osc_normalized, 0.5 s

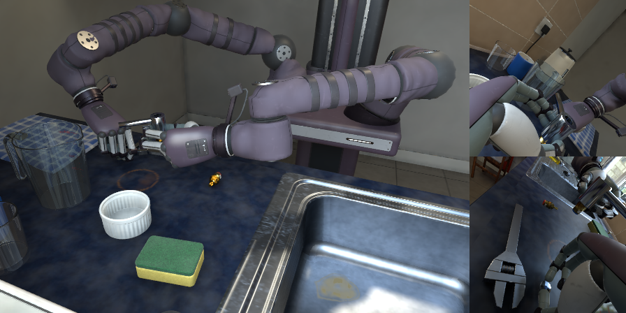R 620 -433 5, 2 5 -100, 26 96 5, 4, tips 16 27 122, 17 55 123, 7 36 71, -9 35 61, -22 34 55. L 639 -298 122, -49 -84 -23, -87 50 1, 24, tips 15 -22 139, 24 -60 141, 6 -61 140, -9 -37 58, -23 -35 52. Camera 1180 80 433, -81 -31 -50, -37 93 1

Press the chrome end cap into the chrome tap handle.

[0.030, 0.053, 0.373, -0.019, 0.008, -0.117, 1.00, 0.000, 0.000, 0.000, 0.000, 0.007, 0.003, 0.000, 0.003, -0.005, -0.003, 0.001, 0.000, -0.003, 0.001, 0.000, 0.000, 0.000, 0.000, 0.000, 0.000, 0.000, 0.84, 0.000, 0.000, 0.000, 0.000, 0.000, 0.000, 0.000, 0.000, 0.000, 0.000, 0.000, 0.000, 0.000, 0.000, 0.000]
